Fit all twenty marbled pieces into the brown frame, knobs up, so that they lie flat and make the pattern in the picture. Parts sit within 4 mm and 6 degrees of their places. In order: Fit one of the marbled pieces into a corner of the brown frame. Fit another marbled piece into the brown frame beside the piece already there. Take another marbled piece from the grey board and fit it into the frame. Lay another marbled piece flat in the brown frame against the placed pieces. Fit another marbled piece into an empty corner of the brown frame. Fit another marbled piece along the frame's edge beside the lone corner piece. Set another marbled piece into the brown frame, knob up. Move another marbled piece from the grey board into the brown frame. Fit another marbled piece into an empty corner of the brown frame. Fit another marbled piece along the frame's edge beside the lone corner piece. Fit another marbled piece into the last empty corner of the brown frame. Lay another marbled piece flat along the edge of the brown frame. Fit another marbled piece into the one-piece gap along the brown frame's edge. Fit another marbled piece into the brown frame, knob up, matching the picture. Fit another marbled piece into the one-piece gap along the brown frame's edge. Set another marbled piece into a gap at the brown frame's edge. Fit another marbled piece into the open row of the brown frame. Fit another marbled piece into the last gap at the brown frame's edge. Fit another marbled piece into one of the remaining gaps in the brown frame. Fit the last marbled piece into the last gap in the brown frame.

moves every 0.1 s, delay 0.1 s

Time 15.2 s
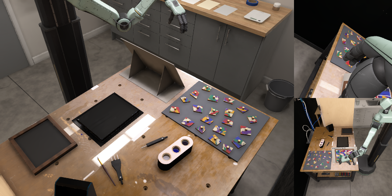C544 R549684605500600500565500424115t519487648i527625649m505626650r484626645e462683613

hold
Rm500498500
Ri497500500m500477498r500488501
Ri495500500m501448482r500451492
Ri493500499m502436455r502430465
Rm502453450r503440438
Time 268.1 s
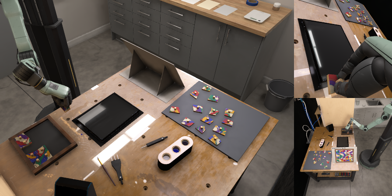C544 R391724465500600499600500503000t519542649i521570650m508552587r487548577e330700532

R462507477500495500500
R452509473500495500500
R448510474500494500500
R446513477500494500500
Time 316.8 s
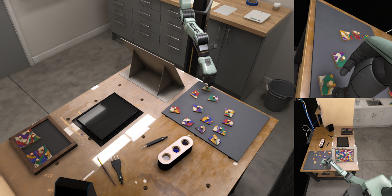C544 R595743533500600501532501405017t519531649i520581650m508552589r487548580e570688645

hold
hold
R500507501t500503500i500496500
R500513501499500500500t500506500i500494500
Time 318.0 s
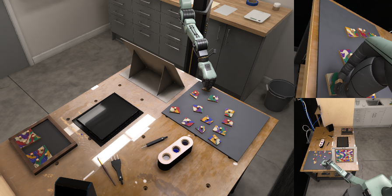C544 R596750533500600499532499405000t519541649i522569651m508552589r487548580e570689645

Rm500500498r500500498
R500499500r500500497
R500494500m500500498
R500488500
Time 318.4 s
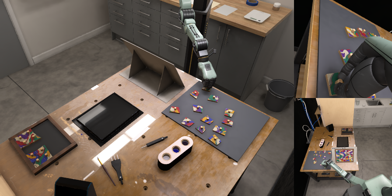C544 R596750533500600500532500405001t519540649i522568650m508553587r487548577e570689646

R500481500
R500478501
R500485501
R500495500
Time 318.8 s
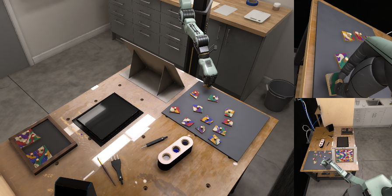C544 R596742533500600499532499405001t519540649i522569650m508553586r487548577e570689646

hold
hold
R493495503500501500500
R485489507500503500500
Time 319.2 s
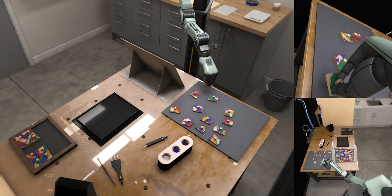C544 R595741533500600500532500405001t519540649i522569650m508553586r487548577e569690646

R475487512500506500500
R466487516500507500500
R456487522500509500500
R450486526501511500500
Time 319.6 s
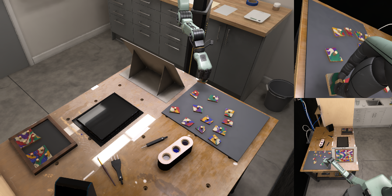C544 R582735539500600499523499403001t519540649i522569650m508553586r487548577e564697654

R447485528501512500500
R446486529501512500500
R447487531502512500500
R448487532502512501500
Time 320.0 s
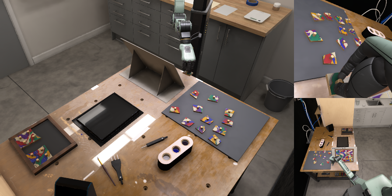C544 R559729552501600498504498400001t519540649i522568650m508553586r487548577e556705664

R448487532501512501500
R448487533501512500500
R449487534501512500500
R449487534501513501500
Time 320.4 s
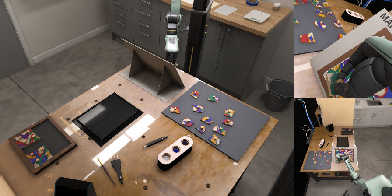C544 R536723567501600498486498401001t519540649i522568650m508553586r487548577e549709672

R449488535502513501500
R450488535502512500500
R449489535501512500500
R448489534501513501500
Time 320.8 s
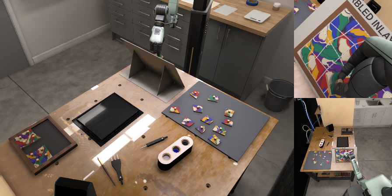C544 R514717582501600498467499406001t519540649i522568650m508553586r487548577e543711679

R448489533501513501500
R447491533501513500500
R446493531501513500500
R445494529501513501500
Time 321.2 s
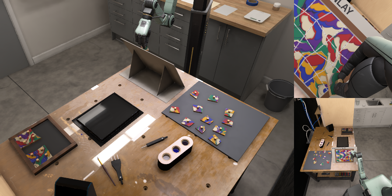C544 R490713597501600499449499414001t519540649i522568650m508553586r487548577e535711682

R444496527501512501500
R443498526501512500500
R442500524501512500500
R441501522501512501500
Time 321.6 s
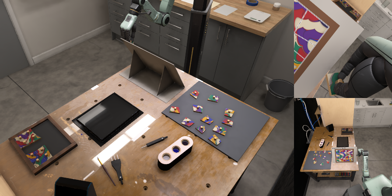C544 R465712609501600499434500425001t519540649i522568650m508553586r487548577e525709684

R441504520500511501500
R441506518500510501500
R440508517500510501500
R440509516500510501500
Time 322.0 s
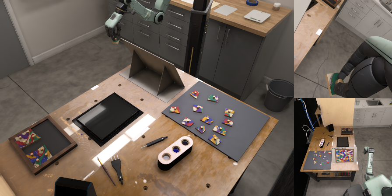C544 R439714618501600500423501437001t519540649i522568650m508553586r487548577e513703685

R441510515500510502500
R441512514500509502500
R441513514500509501500
R443513513500509502500
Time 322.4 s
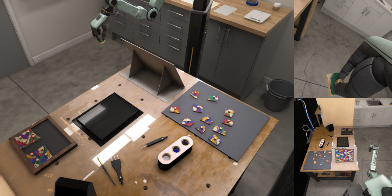C544 R412719625502600500414501449001t519540649i522568650m508553586r487548577e500695685

R454512510500507502500
R467509507500505502500
R483504503
hold
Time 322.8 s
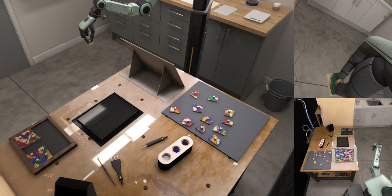C544 R394724629501600500410501457001t519540649i522568650m508553586r487548577e492688685

hold
hold
R500500500
hold
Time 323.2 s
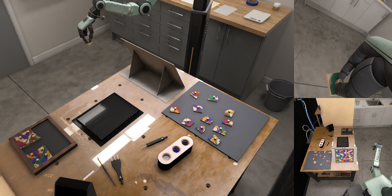C544 R394723629500600500410500457001t519540649i522568650m508553586r487548577e493688685

B504500501
B514500505
B528500510
B539501514
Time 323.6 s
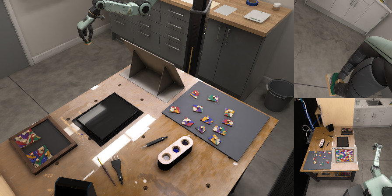C544 R392723629499600500410499456001t519540649i522568650m508553586r487548577e487688686

B545501516
B546501515
B541500513
B531500510
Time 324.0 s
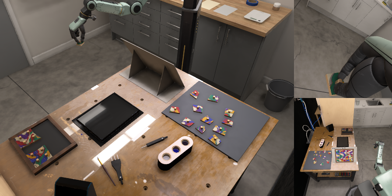C544 R376724627500600500412500452001t519540649i522568650m508553586r487548577e470688689

B517500506
B506500503
B503500504
B507500508
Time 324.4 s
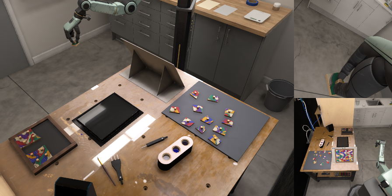C544 R371724626500600500413500450001t519540649i522568650m508553586r487548577e466688689

B512500512
B517500516
B521500520
R500500499 B525501525
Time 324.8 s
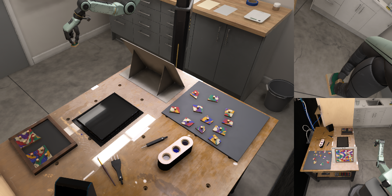C544 R369724621500600500415500447001t519540649i522568650m508553586r487548577e461688687

B528501529
B532501530
B536501534
R499500500 B540501538
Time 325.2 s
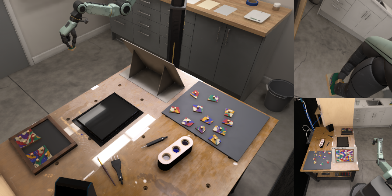C544 R367723607500600500420500439001t519540649i522568650m508553586r487548577e451688682

B543502541
B546502545
B549502547
B552502549
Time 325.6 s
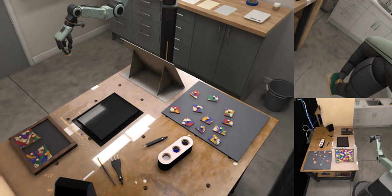C544 R365723589500600500429500429001t519540649i522568650m508553586r487548577e438688673

B554503552
B556503555
R501501499 B558503556
B560503557
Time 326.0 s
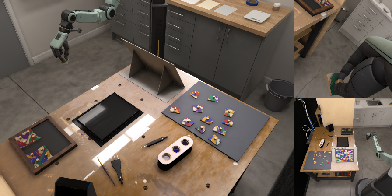C544 R366723565500600500442500418001t519540649i522568650m508553586r487548577e423688660

B562504559
B563504561
B564504560
B565504561
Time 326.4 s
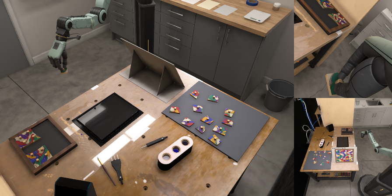C544 R372723539500600500459500409001t519540649i522568650m508553586r487548577e410688643

B565504562
B565504562
B565504562
B565504562
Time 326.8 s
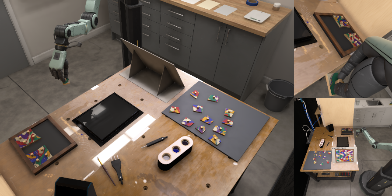C544 R383723514500600500477500403001t519540649i522568650m508553586r487548577e399688623

B564504561
B563504560
B562504559
B561504557
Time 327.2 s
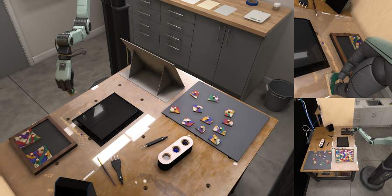C544 R398724491500600500497500400001t519540649i522568650m508553586r487548577e393688602

B559504555
B556504553
B554503551
B552503548
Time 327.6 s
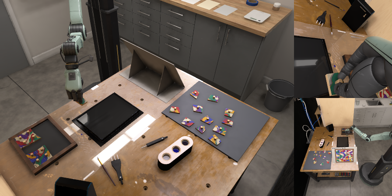C544 R416724474500600500515500401001t519540649i522568650m508553586r487548577e391688582

B550503547
B547503543
B543502539
R500499500 B539502535
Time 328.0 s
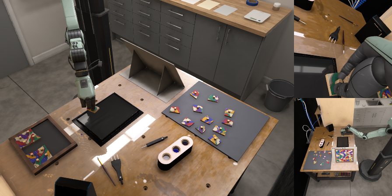C544 R433724461500600500529500404001t519540649i522568650m508553586r487548577e393688566

B536502533
R500499501 B533502529
B529501524
B526501519
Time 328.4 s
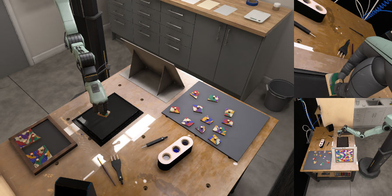C544 R448724455500600500540500408001t519540649i522568650m508553586r487548577e395688554

R499499501500500499500 B522501516
R499499500 B517501513
B513501510
R500499501 B509500507
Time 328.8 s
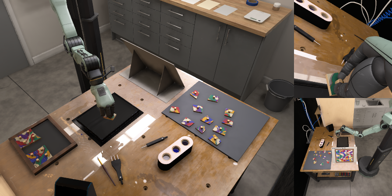C544 R454724450501600500545500411001t519540649i522568650m508553586r487548577e396688548

B505500503
hold
hold
hold
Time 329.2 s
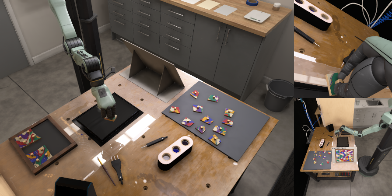C544 R454724449501600500545500411001t519540649i522568650m508553586r487548577e396688547

hold
hold
hold
hold
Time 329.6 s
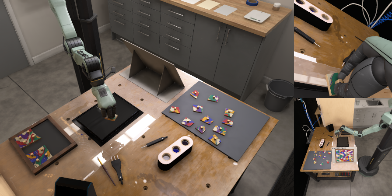C544 R455724450501600500546500411001t519540649i522568650m508553586r487548577e396688547

R489501494500502500500
R476503487500505500500
R463505481500507500500
R453506477500509500500
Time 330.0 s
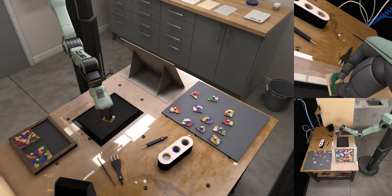C544 R448724446500600500541500409001t519540649i522568650m508553586r487548577e392689545

R448508477500510500500
R447509479500510500500
R447511481500510500500
R447512482500510501500
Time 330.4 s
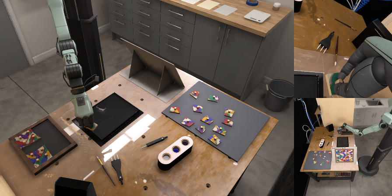C544 R425728436501600500527500404001t519540649i522568650m508553586r487548577e383690543

R447515484500510501500
R449517486499510501500
R457522490499508501500
R469524493499505500500
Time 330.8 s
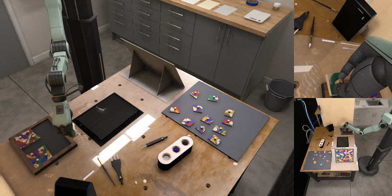C544 R401736429500600500512500401001t519540649i522568650m508553586r487548577e374691542

R484524497500503500500
R495521499
R500512500
hold
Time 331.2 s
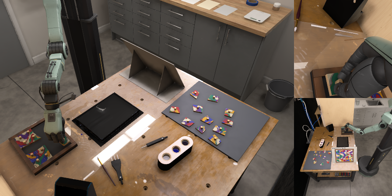C544 R395746428500600501508500400001t519540649i522568650m508553586r487548577e372691542

hold
hold
hold
R501505501499500500500
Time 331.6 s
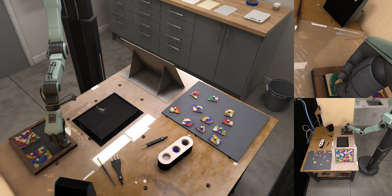C544 R395746428500600500508500400001t519540649i522568650m508553586r487548577e372692542

R500509501498500499500
R501508501
R503505500499500500500
hold
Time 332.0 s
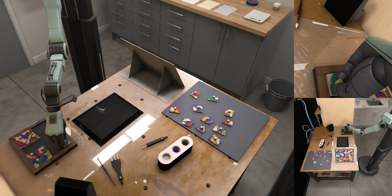C544 R396749428501600498508498400001t519540649i522568650m508553586r487548577e372693543

R501501500
hold
hold
R500501500
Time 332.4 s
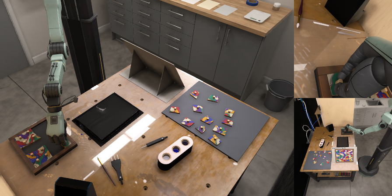C544 R396749428501600498508498400001t519541649i522569650m508553586r487548577e372693543

Rt500501500i500499500
Rt500499500i500501500
hold
Rt500499500i500501500
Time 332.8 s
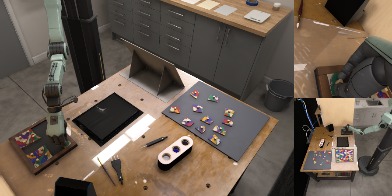C544 R396750428501600498508498400003t519540649i522570651m508553586r487548577e372693543

Rt500498500i500501500
Rt500496500i499503500
R500498500t501492500i499508500m500500501r500500501
R500490500t501488500i499511500m500500502r500500502
R502480501t501493500m500500502
R511473502500498500500t500498500m500500502r500500502
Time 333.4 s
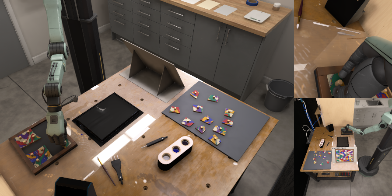C544 R396746428501600498508498400016t519530649i521578650m508553588r487548578e373693543

R522470504500496500500t500502500
R539475508501494500500
R555482512501492500500
R561486515501492500500
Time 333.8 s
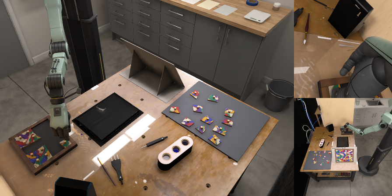C544 R410735431501600498515498401017t520530649i521581651m508553589r487548579e379691543

R561488517501491500500
R558490519500491500500
R557492522500491500500
R558492525501491500500
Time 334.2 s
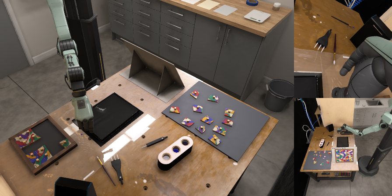C544 R437730439500600498529498404017t520531649i521581651m508553589r487548580e391689545

R559493527501491500500
R557493529500491500500
R555494531500491500500
R554494533501491499500
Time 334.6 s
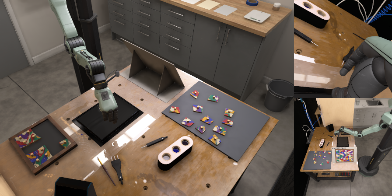C544 R463727451500600499542499409017t520531649i521581651m508553589r487548580e402687549

R553495535501491499500
R551495537500491500500
R548496538500491500500
R539497532501493500500
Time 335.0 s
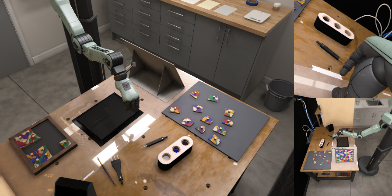C544 R486725467500600499554500416017t520531649i521581651m508553589r487548580e412685555

R526498523501495500500
R513498511
R503499503500499499500
hold
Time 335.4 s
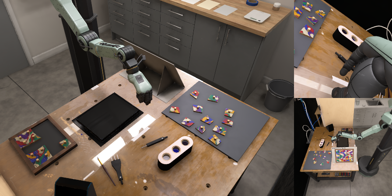C544 R496724476499600500559500419017t520531649i521581651m508553589r487548580e415684557

hold
hold
R500500500
B499500499
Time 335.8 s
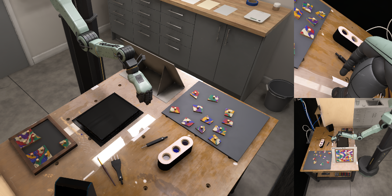C544 R496724476500600500560500420017t520531649i521581651m508553589r487548580e415684557

B497500496
B493500493
B489500489
B485500486
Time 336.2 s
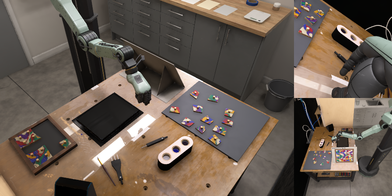C544 R494724475500600500558500418017t520531649i521581651m508553589r487548580e414684559

B482500482
B478500479
R499500500 B474501475
B471501472
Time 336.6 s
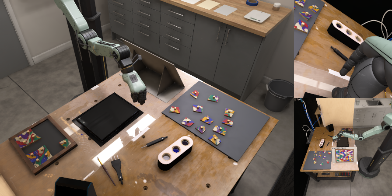C544 R486724476500600500552500415017t520531649i521581651m508553589r487548580e413684564

B468501470
B465501467
R500500500 B462501463
B459501460
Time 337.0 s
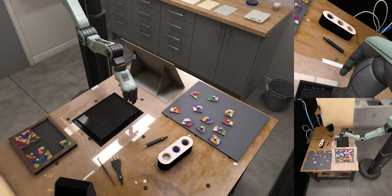C544 R476724479500600500543500410017t520531649i521581651m508553589r487548580e412684574

R500499500 B455502456
R500499500 B453502453
B451502452
B448502450
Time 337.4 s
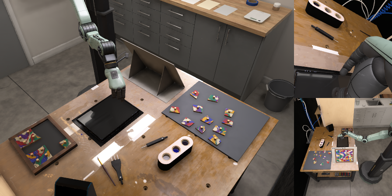C544 R461724484500600500530500404017t520531649i521581651m508553589r487548580e411684587

R500500500 B445503447
B444503444
B442503444
R500500500 B440503443
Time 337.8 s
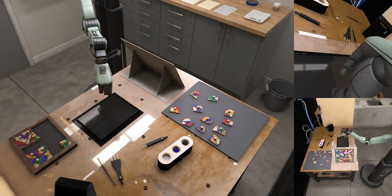C544 R444724492500600500513500401017t520531649i521581651m508553589r487548580e414684603

B439504440
B438504438
B436504440
B435504439
